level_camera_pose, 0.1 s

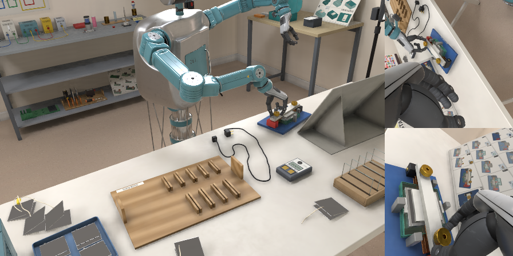R 332 715 1335, 0 100 0, 100 0 -4, 16, tips 17 25 124, 15 68 125, 6 44 69. L 499 514 1741, 67 73 -7, 48 -36 80, 22, tips 15 -28 124, 24 -65 125, 7 -66 125. Base. Camera 785, -3 50 87, 100 6 0
R583679584500600500600500496016t500500500i500500500m500500500 L625628685567573493548464580022t500500500i500500500m500500500 B500500500

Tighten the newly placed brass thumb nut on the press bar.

R583679584500600500600500496012t485504500i514496500m500500499 Li500501500m500501500
